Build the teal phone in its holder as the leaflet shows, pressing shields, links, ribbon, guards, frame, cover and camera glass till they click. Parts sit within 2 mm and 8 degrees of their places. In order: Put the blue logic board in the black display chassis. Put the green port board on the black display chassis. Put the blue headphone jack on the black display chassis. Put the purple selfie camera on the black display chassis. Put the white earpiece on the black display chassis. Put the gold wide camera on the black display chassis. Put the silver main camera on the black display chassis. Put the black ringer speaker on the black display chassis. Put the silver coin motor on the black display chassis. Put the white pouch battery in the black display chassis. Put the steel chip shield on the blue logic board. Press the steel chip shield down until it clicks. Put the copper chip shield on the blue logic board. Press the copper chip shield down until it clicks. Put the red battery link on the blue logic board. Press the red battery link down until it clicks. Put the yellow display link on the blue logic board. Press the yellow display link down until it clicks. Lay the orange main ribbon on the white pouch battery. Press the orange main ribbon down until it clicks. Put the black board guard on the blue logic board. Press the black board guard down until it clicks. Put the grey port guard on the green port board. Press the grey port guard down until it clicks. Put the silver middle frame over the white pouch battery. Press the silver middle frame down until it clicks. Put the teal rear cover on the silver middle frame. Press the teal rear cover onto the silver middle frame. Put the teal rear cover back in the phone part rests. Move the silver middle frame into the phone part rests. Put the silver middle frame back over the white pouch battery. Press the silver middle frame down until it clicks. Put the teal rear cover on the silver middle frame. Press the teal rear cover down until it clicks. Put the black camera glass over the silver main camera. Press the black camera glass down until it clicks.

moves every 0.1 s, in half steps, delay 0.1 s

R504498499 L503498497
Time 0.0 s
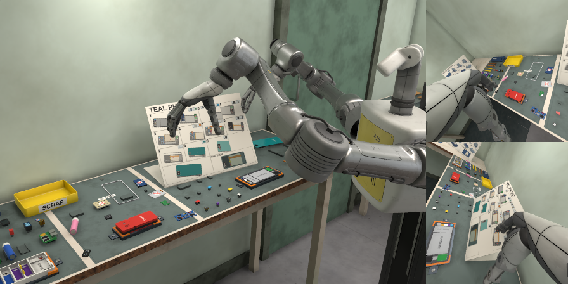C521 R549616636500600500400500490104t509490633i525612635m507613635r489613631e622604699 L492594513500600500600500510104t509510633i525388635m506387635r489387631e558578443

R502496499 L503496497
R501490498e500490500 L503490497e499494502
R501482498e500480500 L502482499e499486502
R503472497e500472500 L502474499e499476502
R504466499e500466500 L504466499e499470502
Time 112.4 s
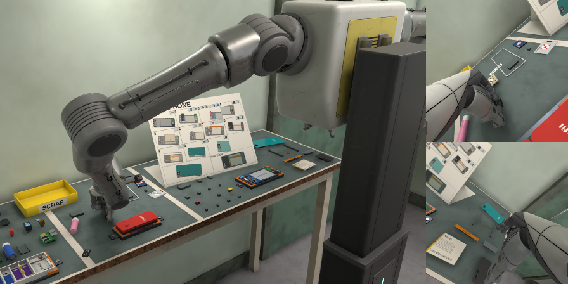C521 R611639644500600500436500576104t509490633i525612635m507613635r489613631e690528615 L423671523500600500551500414004t517464623i519434624m507453577r489456569e447565435

L502484499
L502476499
L501468498
L509458503502502499500
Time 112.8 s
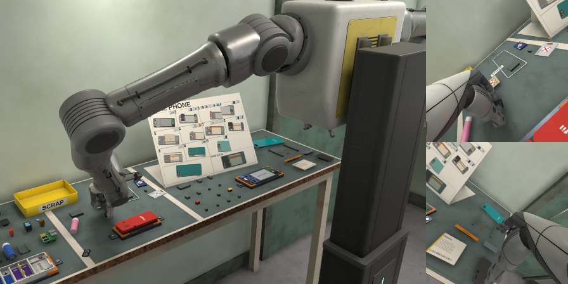C521 R611639644500600500436500576104t509490633i525612635m507613635r489613631e690528615 L423667524500600500551500414004t517464623i519434624m507453577r489456568e446561434

L525452513502506499500e485460500
L551458528502514499500e486470508
L576476544502522499500e489494520
L594492555504526499500e492514530
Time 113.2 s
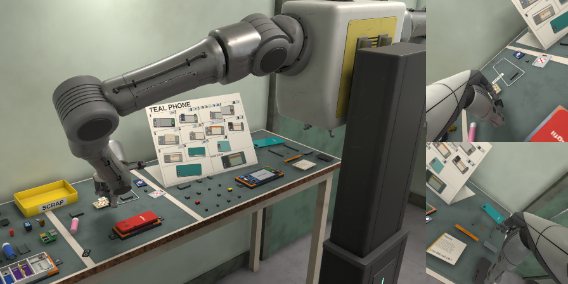C521 R611639644500600500436500576104t509490633i525612635m507613635r489613631e690528615 L430659528500600501545501411004t517464623i519434624m507453577r489456568e444556435

L599498558504528499500
L601500557503528497500
L601500557503528497500
L599500556504528499500
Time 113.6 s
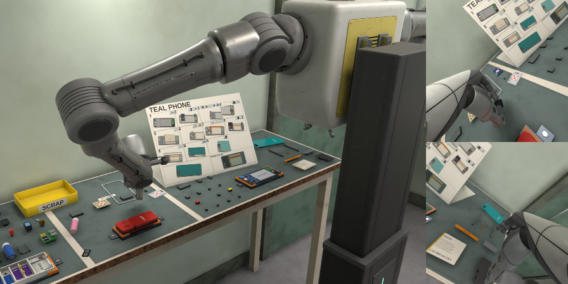C521 R611639644500600500436500576104t509490633i525612635m507613635r489613631e690528615 L450659539501600503527502404004t517464623i519434624m507453577r489456568e442561443

L599498556504528499500
L599498556502528499500e491526566
L599498558502528499500e491524572
L599498558504528499500e496526575
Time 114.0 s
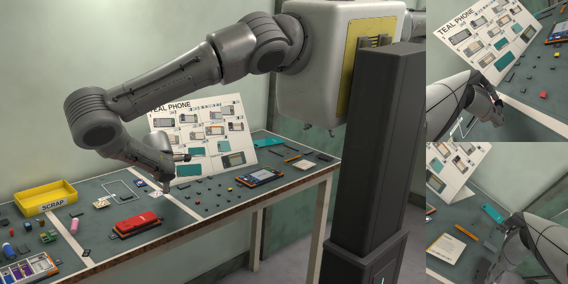C521 R611639644500600500436500576104t509490633i525612635m507613635r489613631e690528615 L471659551502600504508504400004t517464623i519434624m507453577r489456568e441568455

L599498556504528499500e502528575
L599498556504528499500e503528579
L599498556504528499500e507528584
L599498556504528501500e510524589
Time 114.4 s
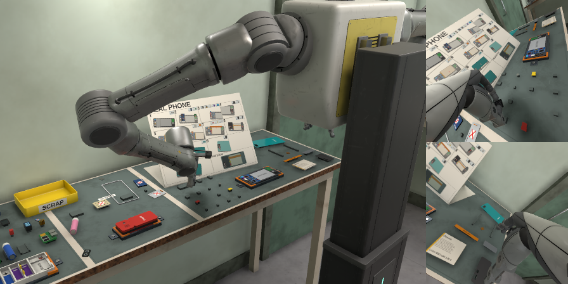C521 R611640644500600500436500576104t509490633i525612635m507613635r489613631e690528615 L492659563504600506488507401004t517464623i519434624m507453577r489456568e442574471

L599498556504528501500e515522591
L599498556504526499500e520520594
L599498556504526499500e523518597
L597498556504528501500e528514598
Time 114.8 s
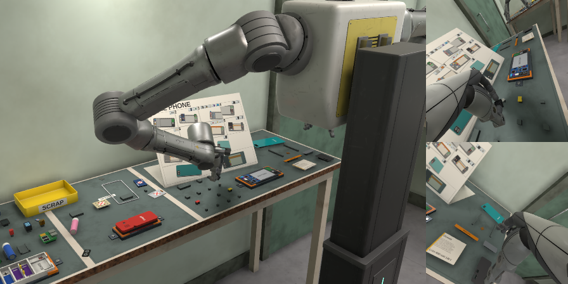C521 R611640644500600500436500576104t509490633i525612635m507613635r489613631e690528615 L512659575505600508469509405004t517464623i519434624m507453577r489456568e447578490

L599496556504528501500e535510600
L599496556504528501500e541506600
L599498556504528501500e546502601
L599498556504528501500e551500599
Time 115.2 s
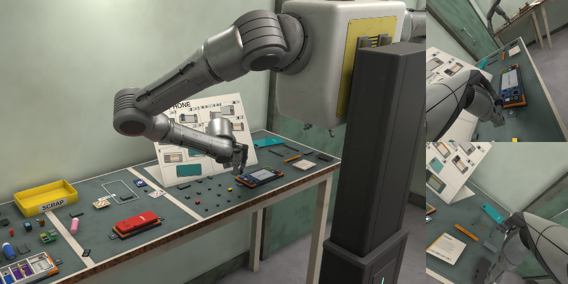C521 R611640644500600500436500576104t509490633i525612635m507613635r489613631e690528615 L533659587505599509450511414004t517464623i519434624m507453577r489456568e455580511

L596496554504526501500e555494598
L599496556506526500500e563492598
L599498556506528500500t499498499i500503499m500500499r500500499
L583504546504524501500
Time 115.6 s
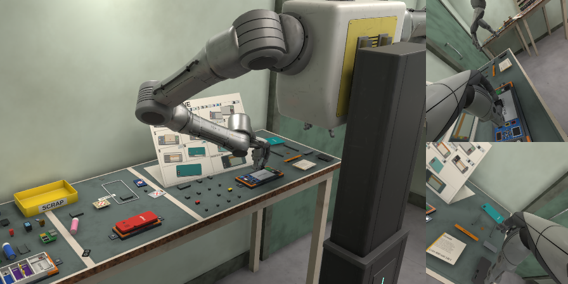C521 R611640644500600500436500576104t509490633i525612635m507613635r489613631e690528615 L553659599507599512435513426004t517464623i519434624m507453577r489456568e468578531

L557510531502516501500
L529516514502508499500
L511516503
L501510498
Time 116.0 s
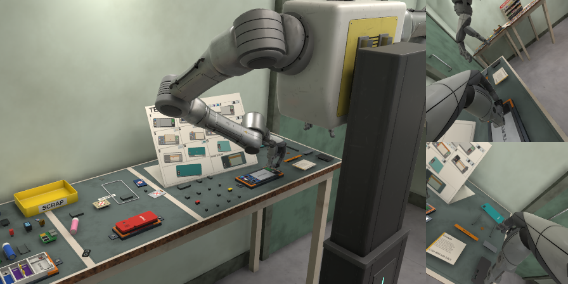C521 R611640644500600500436500576104t509490633i525612635m507613635r489613631e690528615 L564662605507599512427514433004t517464622i518434624m507453576r489456567e476579537

L498506499
hold
L501500498
hold
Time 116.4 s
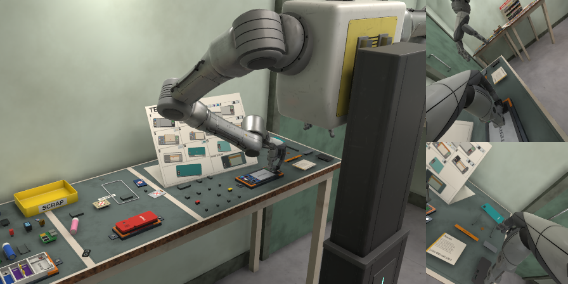C521 R611639644500600500436500576104t509490633i525612635m507613635r489613631e690528615 L564663605508599512427514433004t517464622i518434624m507453576r489456567e476580537

hold
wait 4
L499498496
hold
hold
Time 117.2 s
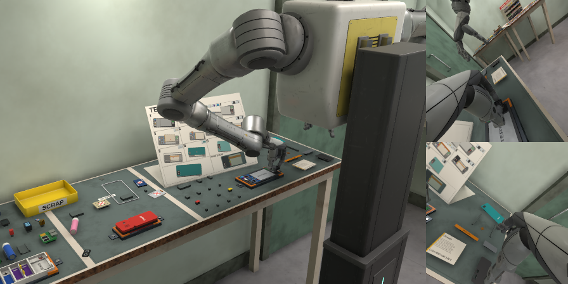C521 R611639644500600500436500576104t509490633i525612635m507613635r489613631e690528615 L564663605508599512427514433004t517464622i518434624m507453576r489456567e476580537

L499498498
hold
L499500498
L499506496502500501500
L499512496
L499514498
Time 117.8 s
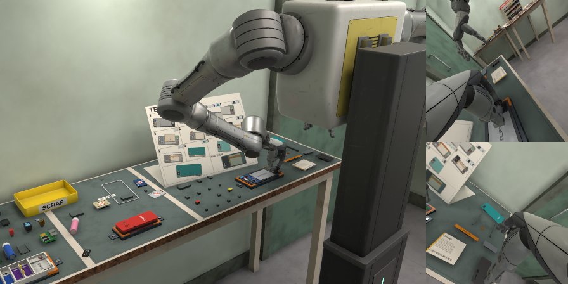C521 R611640644500600500436500576104t509490633i525612635m507613635r489613631e690528615 L564665605507599513427514433004t517464622i518434624m507453576r489456567e477581536

L499512498
L501508498
L501506496
L502502493
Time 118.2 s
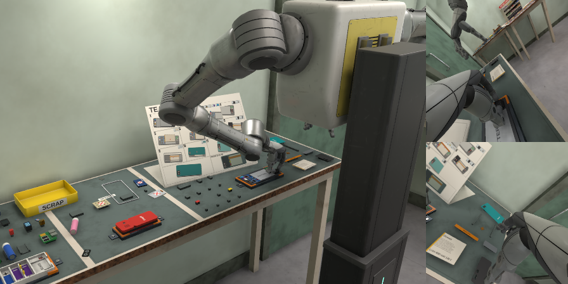C521 R611640644500600500436500576104t509490633i525612635m507613635r489613631e690528615 L564667605507599513427514433004t517464622i518434624m507453576r489456567e478583535

L504500493
L503500495494500494500
L499500498486502490500
L496500501484502488500
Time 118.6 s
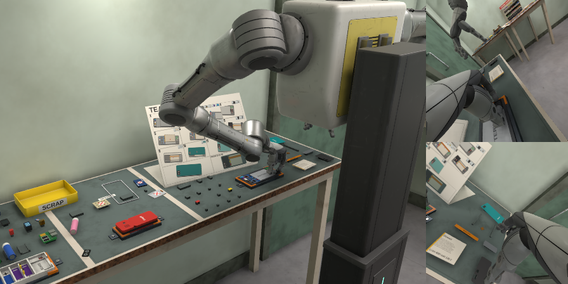C521 R611639644500600500436500576104t509490633i525612635m507613635r489613631e690528615 L564667604511599509427514433004t517464622i518434624m507453576r489456567e478582536

L496500501488500489500
L497500497494500494500
L496500495498500501500
L499500496495500510500
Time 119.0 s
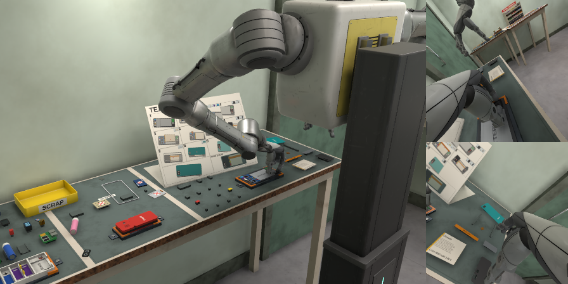C521 R611640644500600500436500576104t509490633i525612635m507613635r489613631e690528615 L564668604515599503428513432004t517464622i518434624m507453576r489456567e477578539

L502500499488500516500
L504500501486500517500
L502500501491500511500
L501500498495500506500
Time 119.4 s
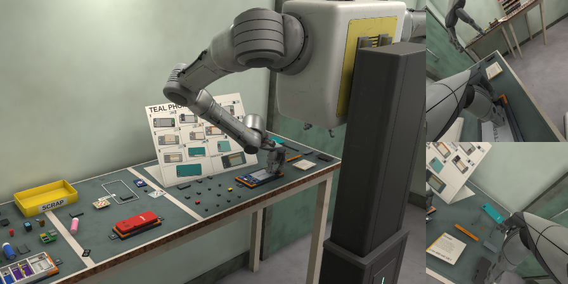C521 R611640644500600500436500576104t509490633i525612635m507613635r489613631e690528615 L564668604506600496427501432005t517465622i518435623m507453576r489456567e482570548

L499500496t499497500i500501500
Lt500499500
Lt500501500i500499500
L499500498
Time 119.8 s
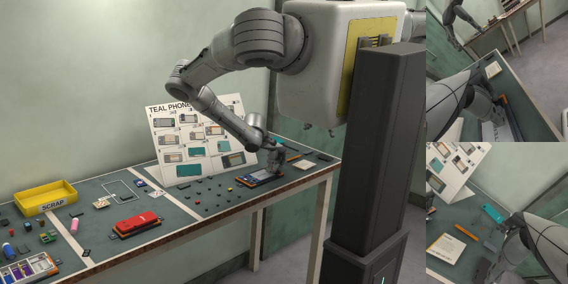C521 R611639644500600500436500576104t509490633i525612635m507613635r489613631e690528615 L564668604505600495427500432005t517465623i518435623m507453576r489456567e482569549

Lt500502500i500498500
hold
Lt499503500i499496500
Lt499504500
Li499497501
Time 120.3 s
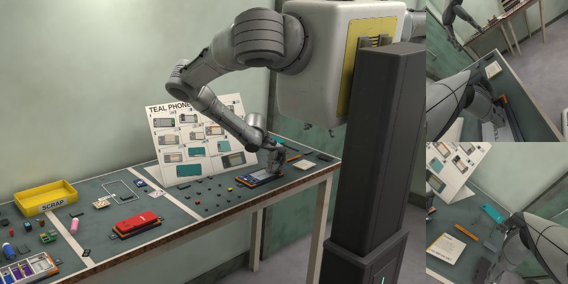C521 R611639644500600500436500576104t509490633i525612635m507613635r489613631e690528615 L564668604505600495427500432008t517467622i518432623m507453576r489456567e482569549

Lt500501500
Li499498501
L501492498502500501500t500499500
L499484498503500503500
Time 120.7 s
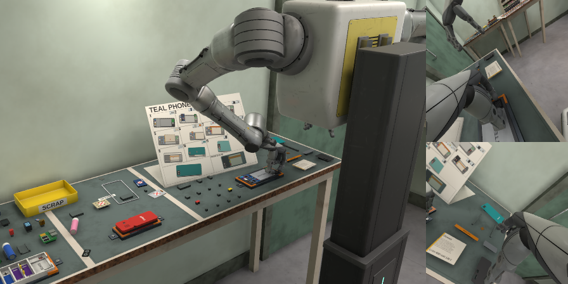C521 R611640644500600500436500576104t509490633i525612635m507613635r489613631e690528615 L564667604504600496427500432011t516469622i518430624m507453576r489456567e482569549

L498472499503500503500m500500501r500500501
L496466501506500505500i500501500m500500503r500501502
L495466504r500501503
L494472506503500503500r500500503
